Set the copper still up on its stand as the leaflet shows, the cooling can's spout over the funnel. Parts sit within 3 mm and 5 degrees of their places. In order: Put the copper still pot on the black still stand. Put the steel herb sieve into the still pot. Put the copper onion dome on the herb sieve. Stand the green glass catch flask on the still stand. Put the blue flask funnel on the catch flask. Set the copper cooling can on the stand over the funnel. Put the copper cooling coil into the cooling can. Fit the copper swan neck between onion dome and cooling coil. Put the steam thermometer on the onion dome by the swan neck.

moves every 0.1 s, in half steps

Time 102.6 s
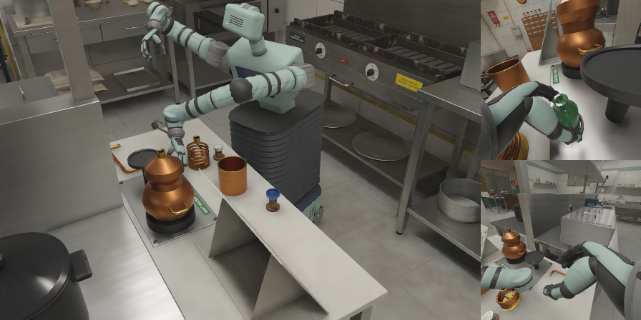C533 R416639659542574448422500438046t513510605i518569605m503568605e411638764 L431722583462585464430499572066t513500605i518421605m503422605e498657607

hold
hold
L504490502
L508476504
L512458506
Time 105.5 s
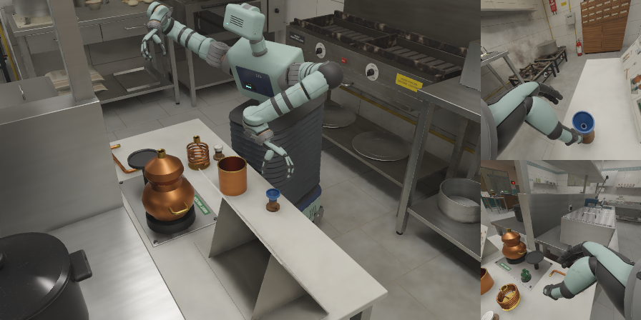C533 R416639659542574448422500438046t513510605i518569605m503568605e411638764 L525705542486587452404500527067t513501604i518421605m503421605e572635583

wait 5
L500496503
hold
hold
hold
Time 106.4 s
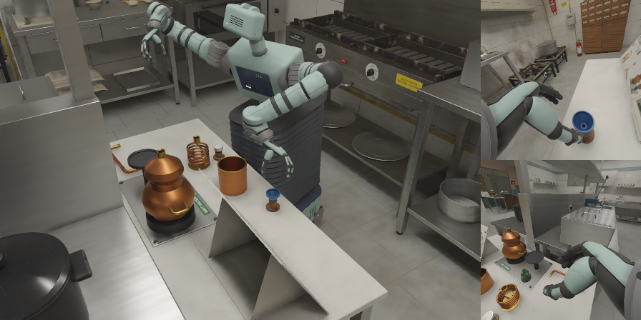C533 R416639659542574448422500438046t513510605i518569605m503568605e411638764 L525705542486587452404500527067t513501604i518421605m503421605e572635583

L498512494t500499500i500501500m500501500
L497526485
L495534479
L495536479
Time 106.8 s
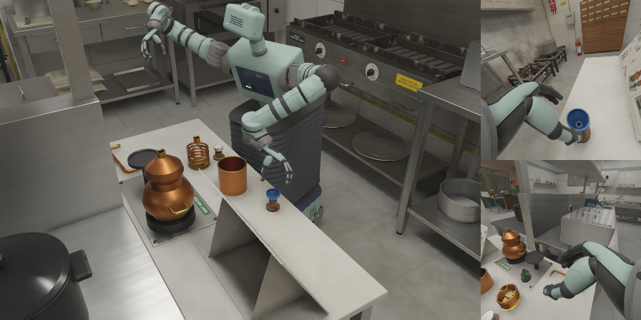C533 R416639659542575448422500438046t513510605i518569605m503568605e411638764 L524710539487587452404500527065t513500604i518422605m503422605e569638581

L495534482
L497528485
L499520488
L499514491
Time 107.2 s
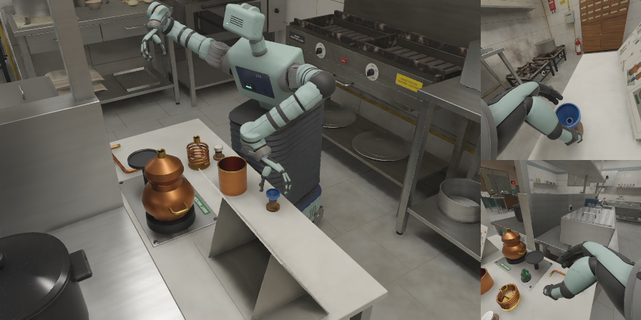C533 R416639659542575448422500438046t513510605i518569605m503568605e411638764 L523717535487587452404500527065t513500604i518422605m503422605e566642580

L499508496
hold
hold
hold
Lt500495500i500506500m500505500
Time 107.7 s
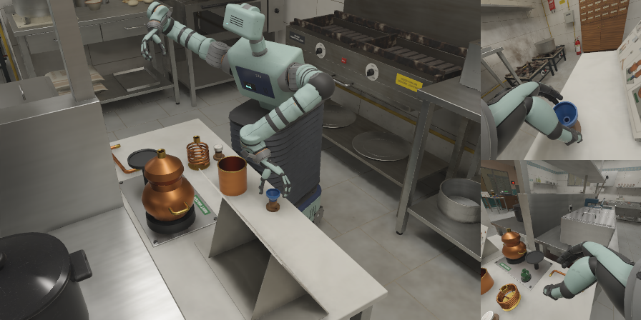C533 R416639659542574448422500438046t513510605i518569605m503568605e411638764 L522719534486587452404500527065t513500604i518422605m503422605e565643579

hold
Lt500495500i500506500m500505500
Lt499495500i500505500m500505500
Lt499495500i500506500m500505500
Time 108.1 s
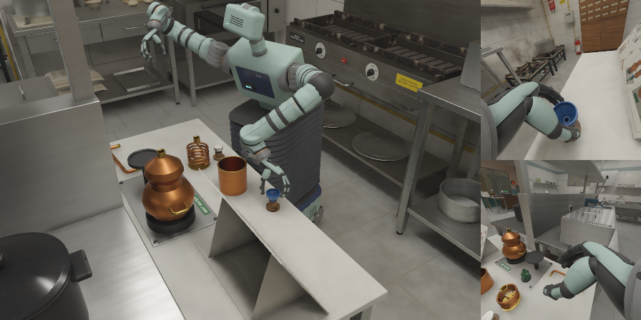C533 R416639659542574448422500438046t513510605i518569605m503568605e411638764 L522719534486587452404500527052t513494605i518430605m504429605e565643579

Lt500495500i500505500m500505500
Lt500496500i500505500m500505500
Lt500496500i500505500m500505500
Lt500501500i500502500m500505500
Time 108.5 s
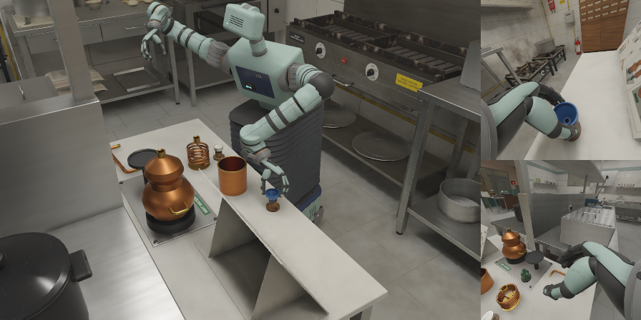C533 R416639659542574448422500438046t513510605i518569605m503568605e411638764 L522719534486587452404500527044t513491605i518434605m504434605e565643579

Li500499500m500505500
Lt500495500i500502500m499500500
Lt501487499i500507499m500500499
Lt501481497i500511498m500502499
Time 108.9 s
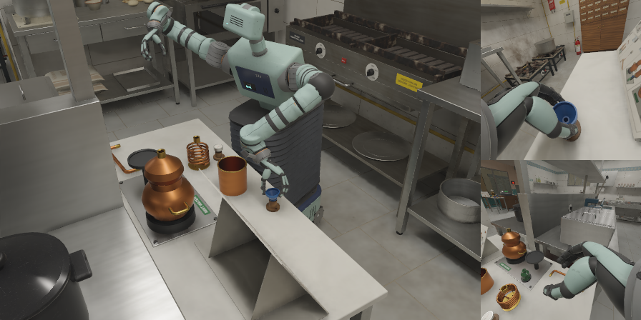C533 R416639659542574448422500438046t513510605i518569605m503568605e411638764 L522719534486587452404500527041t513488605i518435605m503435605e565643579

Lm501504499
L501488502t501484497i499513498m500506499
L501474502t501487498i499511498
L501458502t501489499i499510499m500504500
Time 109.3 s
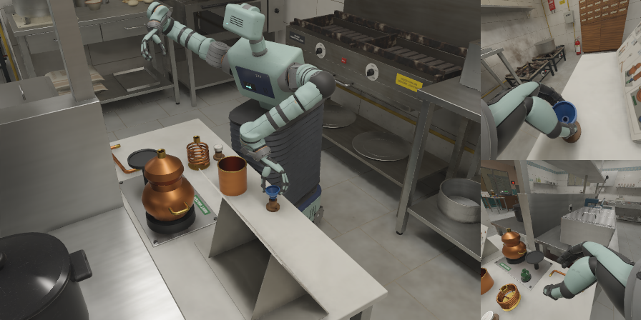C533 R416639659542574448422500438046t513510605i518569605m503568605e411638764 L522715534486587452404500527039t513488604i518435605m503436605e566642580

L500444503i499509499
L487436509500502500500
L466436521500508500500
L444440532500514500500
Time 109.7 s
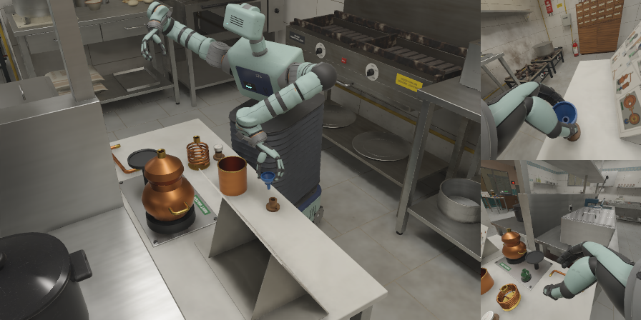C533 R416639659542575448422500438046t513510605i518569605m503568605e411638764 L517702537484587453405500532039t513488605i518436605m503437605e567635582

L429444538500518500500
L422450542500520500500t500488498
L419456545500520500500
L417464546500522500500
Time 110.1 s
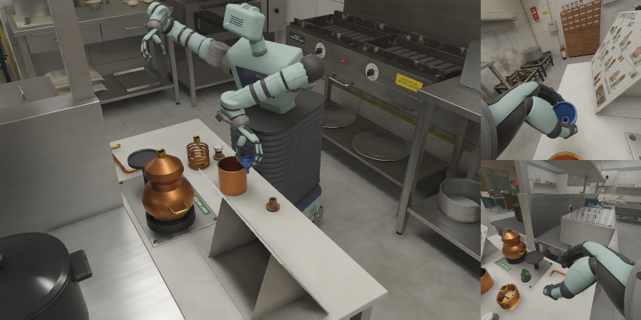C533 R416639659542575448422500438046t513510605i518569605m503568605e411638764 L501693546478587455410500544039t512488604i518436605m503436605e557629584

L414474548500522500500
L412484549500522500500
L411490548501524502500
L413494547501524502500t501487499
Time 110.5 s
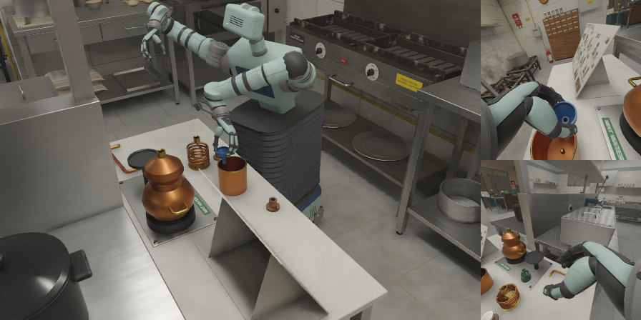C533 R416639659542575448422500438046t513510605i518569605m503568605e411638764 L478689558470587461420500560039t512488604i518436605m503436605e543627587

L413498547501522502500t501485498i500510498m501504499
L411500548500522503500t501484498i500512498m501505499
L411502548498524501500t501483497
L414502548500524500500
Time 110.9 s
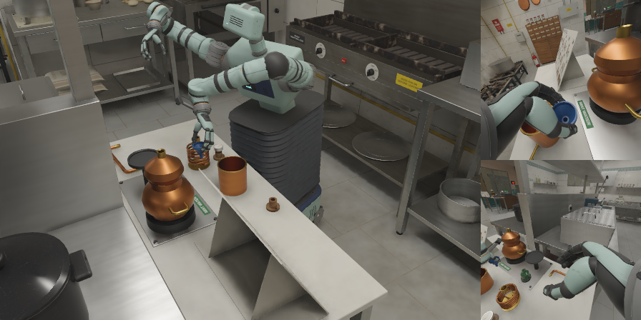C533 R416639659542575448422500438046t513510605i518569605m503568605e411638764 L458690568464587466432501573039t512488604i518436605m504437605e528629592

L413502547501524502500
L416504544500522503500
L421504544500522503500
L429504538500520503500e450530523
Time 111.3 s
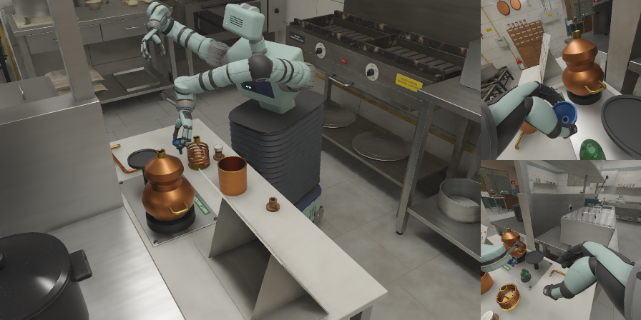C533 R415639659542574448422500438046t513510605i518569605m503568605e411638764 L439692579459587473445500583039t512488604i518436605m504437605e515632599

Re498500497 L443508530500516503500e459532519
L461516520500512503500
L481518511
L495520506t503483497
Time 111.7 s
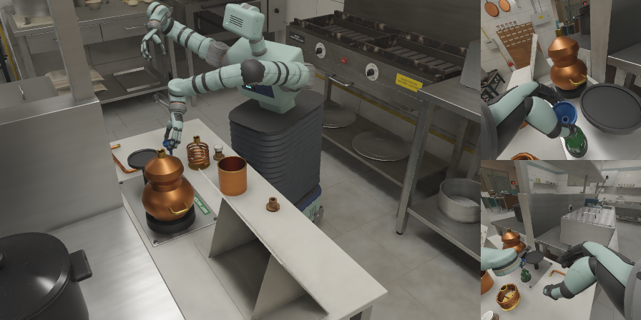C533 R416639659542574448422500438046t513510605i518569605m503568605e411638764 L431696583457587475450500587039t512488604i518436605m504437605e508637602

L500508500500502500500t502488499i499508499m500503499
L502502499
hold
hold
hold
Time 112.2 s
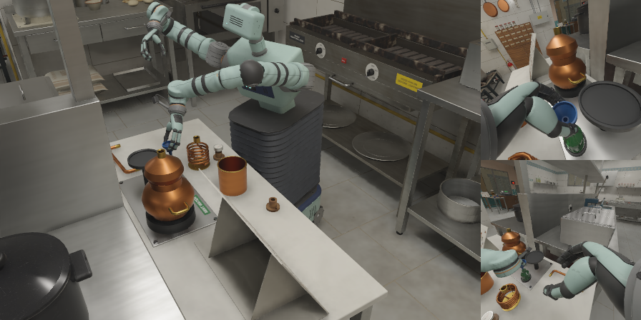C533 R416639659542574448422500438046t513510605i518569605m503568605e411638764 L430697583457587476451500587039t513488605i518436605m504437605e508638602

hold
L504496499
L506496498
hold
hold
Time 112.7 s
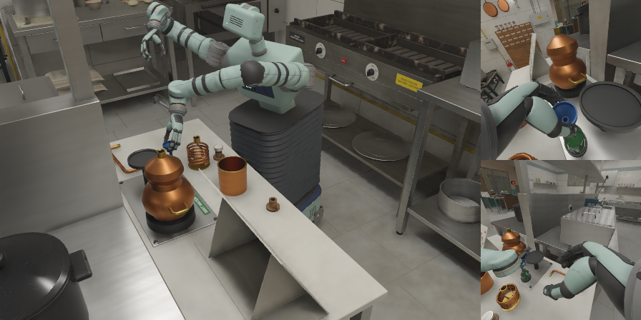C533 R416639659542574448422500438046t513510605i518569605m503568605e411638764 L431697582457587476451500587039t513488605i518436605m504437605e508638602

hold
L503498500501500502500
L503498500502500503500
L503500500503500505500
L503502498504500509500
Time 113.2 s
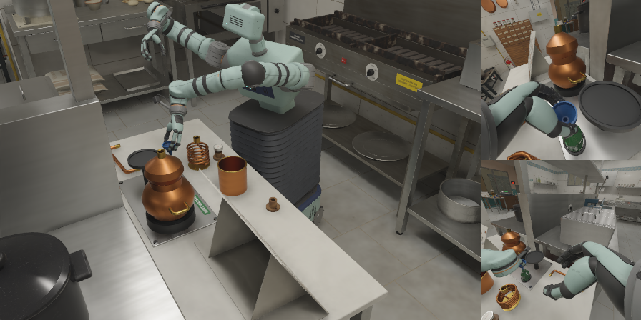C533 R415639659542574448422500438046t513510605i518569605m503568605e411638764 L430698583454586478451497587039t513488605i518436605m504437605e509639601

L503502498504500509500
L503500500505500507500
L503502500503500505500
L503506500
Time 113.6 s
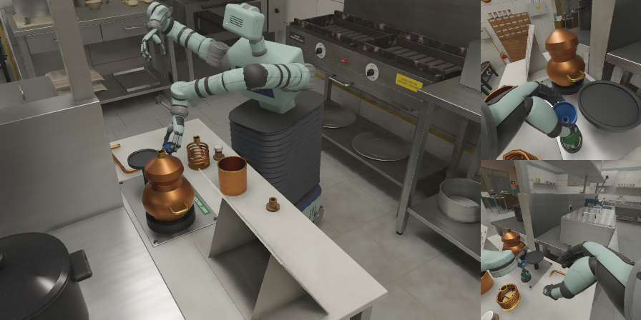C533 R416639659542574448422500438046t513510605i518569605m503568605e411638764 L430698582450584480451492587039t513488605i518435605m504437605e511640599

L503508500
L504508499
L504508499
L503508500
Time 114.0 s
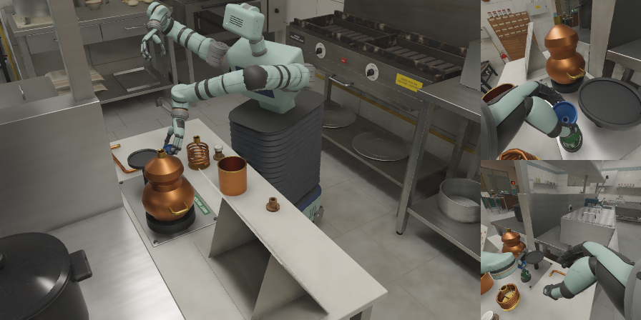C533 R415639659542574448422500438046t513510605i518569605m503568605e411638764 L430701582450584480451492587039t513488605i518435605m504437605e511641599

L503506500
L503506500
L503508500
L503508500
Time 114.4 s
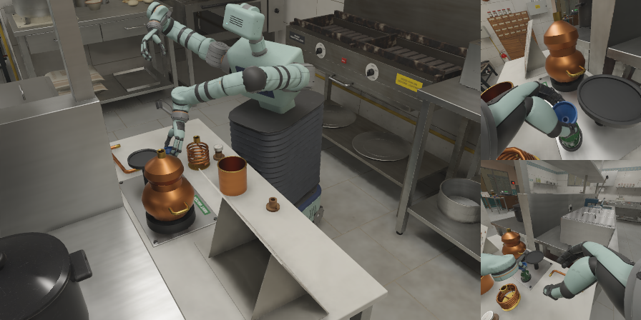C533 R416639659542574448422500438046t513510605i518569605m503568605e411638764 L430703582450584480451492587039t513488605i518435605m504437605e510643598

L503508500
L503508500
L503508500
L503508500
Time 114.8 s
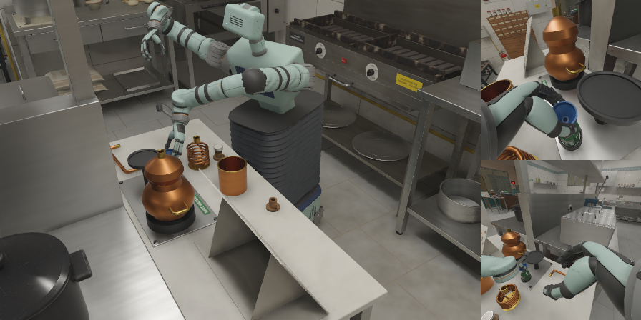C533 R416639659542574448422500438046t513510605i518569605m503568605e411638764 L430706582450584480451492587039t513488605i518435605m504437605e510644598

L503506500
L503502500
Lt500487498i499510498
Lt500485497i499511498m500504499
Lt500484497i499512498
Lt500486498i499509499
Lt500495500i500504500m500501500
Lt500501500i500499500m500499500
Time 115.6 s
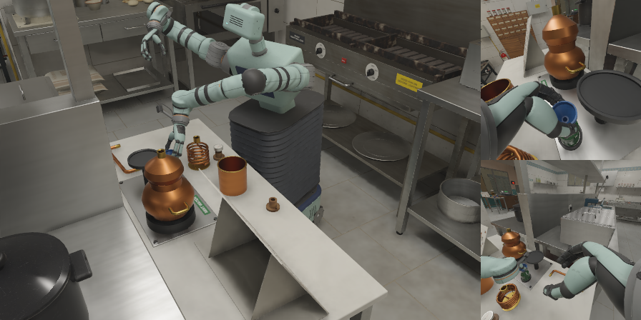C533 R416639659542574448422500438046t513510605i518569605m503568605e411638764 L430707582450584480451492587039t513488605i518435605m504437605e509645598

Lt500501500i500499500m500498500
Lt500502500i500498500m500498500
Lt500502500i500498500m500497500
Lt500505500i500495500m500494500
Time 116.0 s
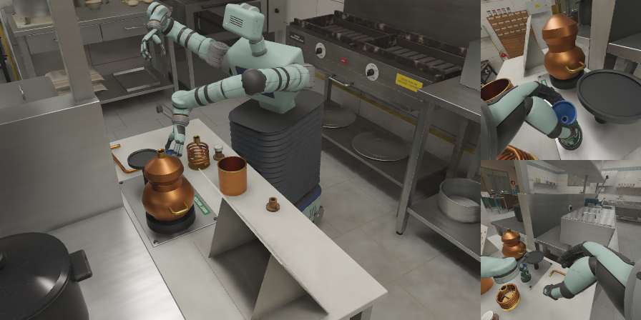C533 R415639659542574448422500438046t513510605i518569605m503568605e411638764 L430707582450584480451492587044t513490605i518433606m504435605e509645598

Lt500509500i500490500m500489500
Li500490500m500489500
hold
hold
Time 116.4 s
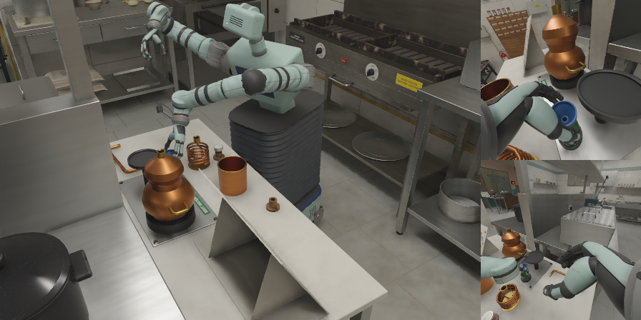C533 R416639659542574448422500438046t513510605i518569605m503568605e411638764 L430707582450584480451492587061t513498605i518424606m503424605e509645598

hold
L503496500
L507484503
L512468504
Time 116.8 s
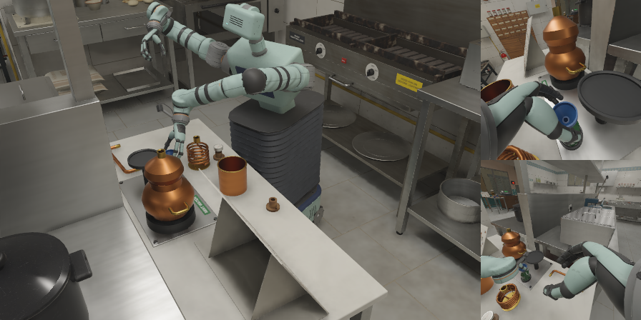C533 R415639659542574448422500438046t513510605i518569605m503568605e411638764 L431705583450584480451492587064t513499605i518423606m503422605e510644598

L520452503
L528442502500500497500
L550452492504500488500
L574470480507500478500
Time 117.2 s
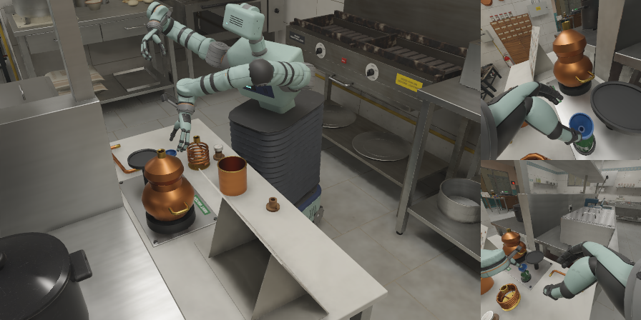C533 R416639659542574448422500438046t513510605i518569605m503568605e411638764 L440695582455587481451494587064t513499605i518422606m504422605e516636597

L589488470509500474500
L595500465509500471500
L597502464508502470500
L595502465508500470500e553492478
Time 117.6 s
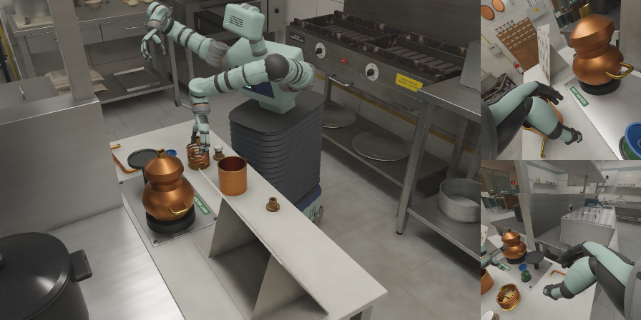C533 R416639659542574448422500438046t513510605i518569605m503568605e411638764 L460696574474596487451498587064t513499605i518422606m504422605e529630591

L595504465508500470500
L593506466508500470500
L586504469508500473500
L574502473508500477500
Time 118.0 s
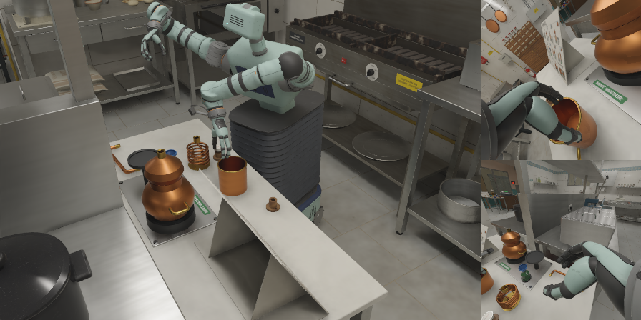C533 R416639659542574448422500438046t513510605i518569605m503568605e411638764 L480697567494600493452503588064t513499605i518422606m504422605e540628588

L557502480506500481500
L543502485504500485500
L526500492
L510498498
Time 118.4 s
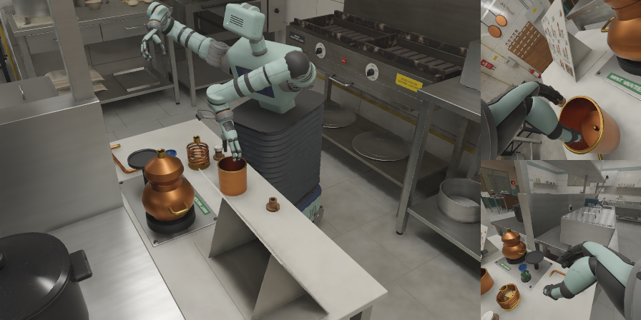C533 R416639659542574448422500438046t513510605i518569605m503568605e411638764 L487698565502600496452505588064t513499605i518422606m504422605e545627587

L504496499
hold
hold
L501506502t500498500i499501500m500502501
L501516502t500493500i499507500m500508501
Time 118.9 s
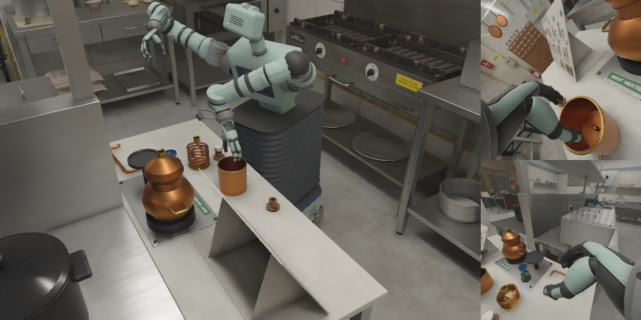C533 R416639659542574448422500438046t513510605i518569605m503568605e411638764 L487698565502600496452505588064t513499605i518423606m504423605e545627587

L501522502499498498500t500488500i500511500m500512500
L502524503t499489500i500511500m500512500
L502522503t500499500i500499500m500501500
L503520500t500494499i500503499m500502499
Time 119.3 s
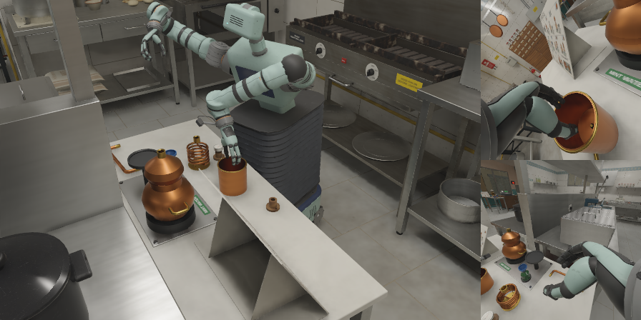C533 R416639659542574448422500438046t513510605i518569605m503568605e411638764 L487704565503600495451506587042t513489605i518433606m504434606e543630586

L503518500t500497500i500504500m500503500
L503514500i500505500m500504500
L503512500t500498500i500502500m500501500
L503508500t500491499i500505499m500503499
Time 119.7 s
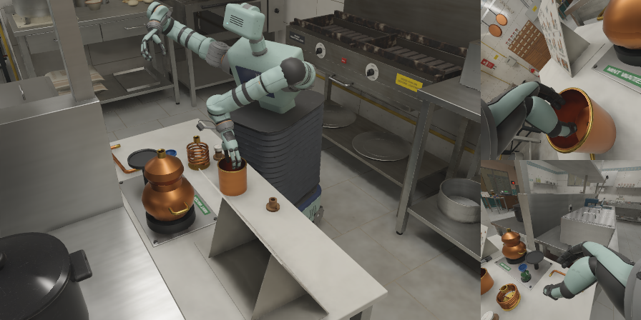C533 R416639659542574448422500438046t513510605i518569605m503568605e411638764 L487708565503600495452506587037t513486605i518436605m504436605e542632586

Lt500498500i500502500m500501500
L501498502t500493499i500505499m500503499
Lt500503500i500498500m500499500
Li500498500
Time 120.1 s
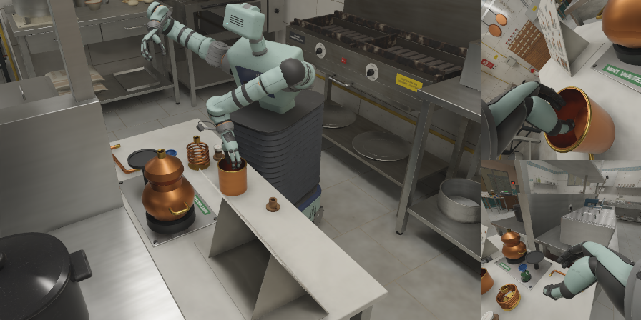C533 R416639659542574448422500438046t513510605i518569605m503568605e411638764 L487709565503600495452506587030t513481604i518439605m504438605e541632585

L503498500t500506501i500496501m500497501
L503506500t500510501i500492501m500492501
L503512500t500514500i500487500m500487500
L503514500t500517500i500483500m500483500
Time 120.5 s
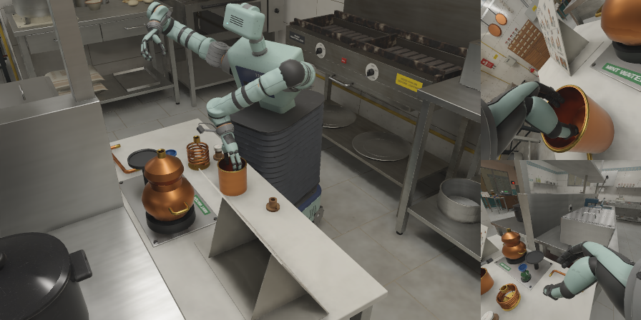C533 R416639659542574448422500438046t513510605i518569605m503568605e411638764 L487710565503600495451506587047t513490605i518431606m504431606e541633585

L503512500t500518499i500482499m500482500
L503510500t500516498i500486498m500483499
L503510500t501518496m500481498
L503510498t501519495i500496499m500479497
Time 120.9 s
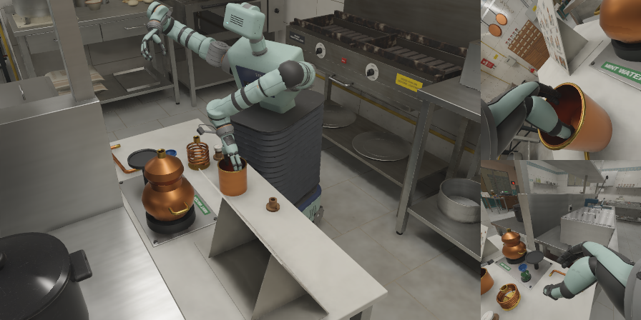C533 R416639659542574448422500438046t513510605i518569605m503568605e411638764 L487712565503600495451506587065t512496606i517414605m504423607e540634585

L503510498503500500500t502522493i500496499m499478496
Lt502525492i501495499m499476495
Lt503528490m499475493
Lt503531489i501495498m499473492
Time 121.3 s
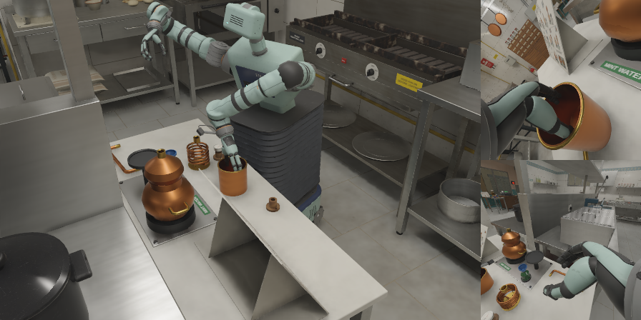C533 R416639659542574448422500438046t513510605i518569605m503568605e411638764 L487713565503600495451506587066t512496606i517414605m504420607e540635585

Lt503533488i501494498m499472492
Lt504533486i501494497m498470490
Lt502535485i501493497m498469489
Lt504537483m498469488
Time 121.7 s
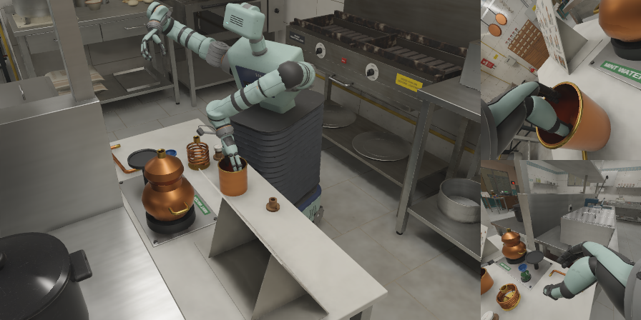C533 R416639659542574448422500438046t513510605i518569605m503568605e411638764 L487713565503600495451506587069t511497606i517413605m504418608e540635585

Lt505539482i502493497m498468487
Lt507541480i502492497m498467486
Lt507544478m497467485
Lt507544478m497466485
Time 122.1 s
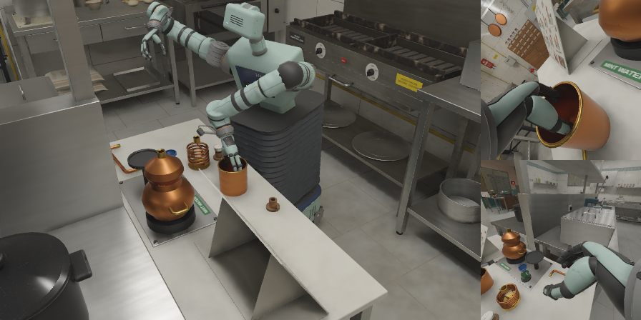C533 R416639659542574448422500438046t513510605i518569605m503568605e411638764 L487713565503600495452506587069t512496606i518412605m504417607e540635585

Lt507544478i502492497m497466485
hold
Lt507544479m496465485
Lt508544479
L505500497i502492496
L505490497t508544479m495466484
L506476501t508544480
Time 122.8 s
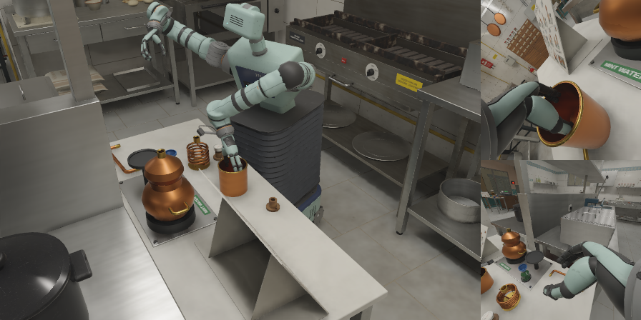C533 R415640659542574448422501438046t513510605i518569605m503568605e411638764 L487713565503600496452505587069t514495607i518411604m504416607e541634585

L506458513t507544480
L511450526498502501500
L517460545498504501500t506543480i501492496m494466484
L521474558500504500500t505543480
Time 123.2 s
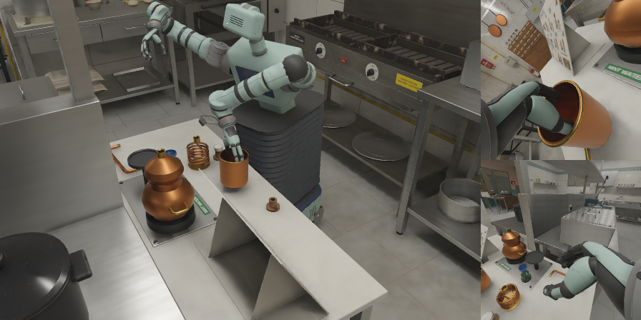C533 R416639659542574448422500438046t513510605i518569605m503568605e411638765 L490705570502600495453505588068t516496607i518412604m504417607e544628586

L521482558502504499500
L518484551t505543480m494465484
L516486540500502500500
L512490531t504543480i501491496m494465484
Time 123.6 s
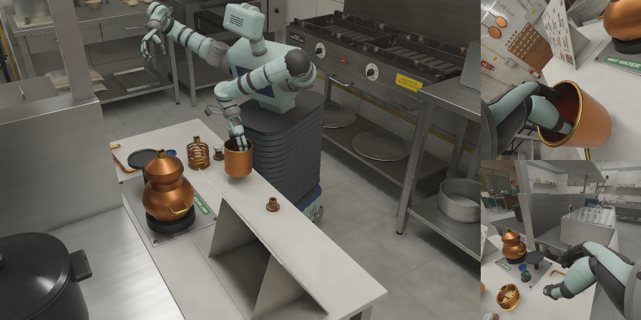C533 R416639659542574448422500438046t513510605i518569605m503568605e411638764 L493702581502600495455505589068t516495607i518411604m504417607e546625588

L508492519
L505494507502500499500m493465484
hold
Lt504543480
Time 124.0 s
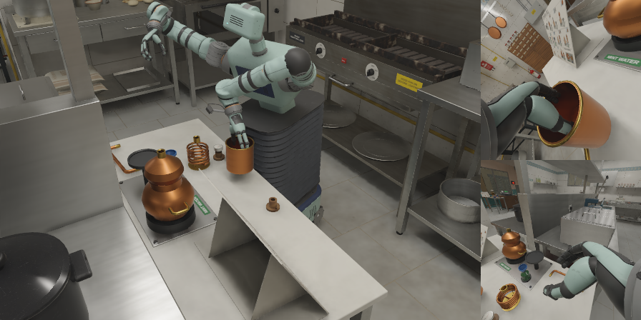C533 R416639659542574448422500438046t513510605i518569605m503568605e411638764 L494701584502600496455505589068t515495607i517411604m503417607e546624588

Lm494465484
Li502491496
R504494502 L502494503
R505482504e498492497 L502480503498500501500i503491496m494464484e499486506
R506464505498500501500e499474498 L504460502e502462516
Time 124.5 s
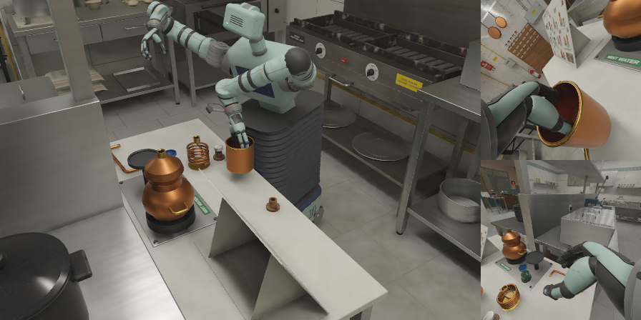C533 R416638659542574448422500438046t513510605i518569605m503568605e411637764 L494700584502600495455505589069t515495607i517411604m503417607e546623589

R507448507e498462497 L505446504498500501500e501444522
R506444505e497458492 L505444504m495465484e497440524
R503452500e492466486 L504448502e494444523
R498462497e491472487 L500460497i503491496e494452519
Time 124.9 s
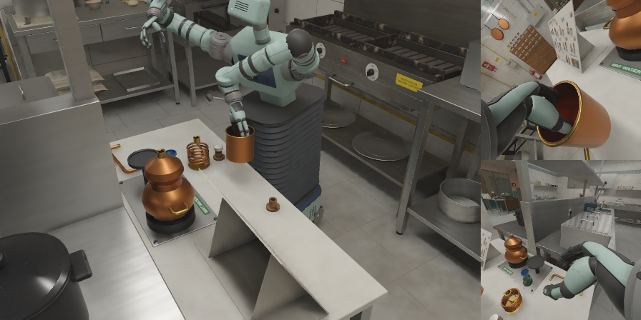C533 R417626660542574447422499438046t513510605i518569605m503568605e411629764 L495688584502600495455506589069t515495607i517411604m503416607e547610594

R495476493e495472493 L498474497502500499500i503491496m495466484e487460516
R497492495502500499500e494488492 L499490498t504544480e487478509
R500500497e493504490 L503498500e492496503
R502500499e494508492 L503498500
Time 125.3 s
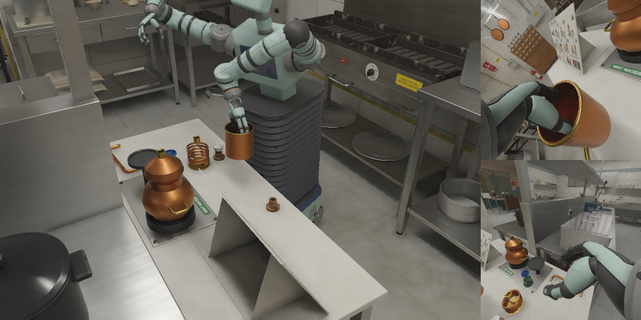C533 R416624659542574448422501437046t513510605i518569605m503568605e410625763 L494686584503600496455505589069t515495607i518411604m504415607e545604597

Lm495467484
Li503491496
Lt503543479
Lm494467484
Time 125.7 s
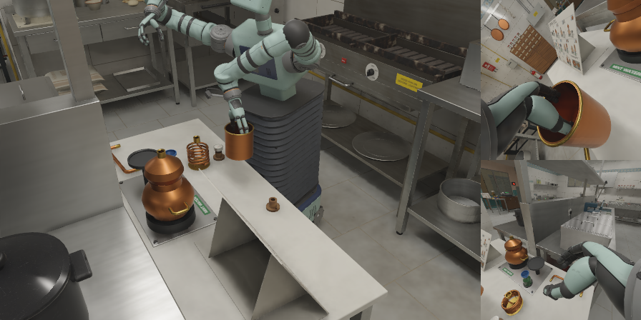C533 R416624659542574448422501438046t513510605i518569605m503568605e410626763 L494686584502600495455505589069t515495607i518411604m504416607e545604597

Lt502543479 B502504495
B508515482
Lt502544479 B515527467
Li502492496 B521538455
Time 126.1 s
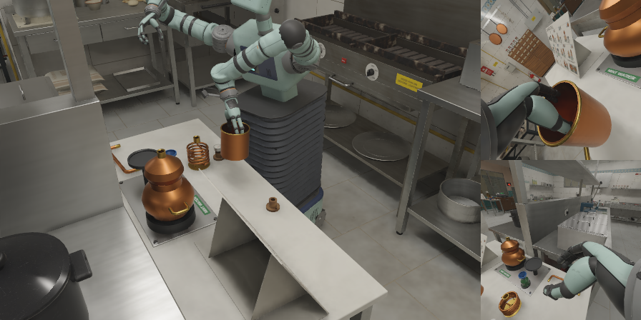C533 R415624660539574445419500442046t513510605i518569605m503568605e415626762 L489686581502600495460506592069t513494607i518410604m503415607e541604590

Lm495467485 B526545446
B529549441
Lt503544480 B528548441
B526544446
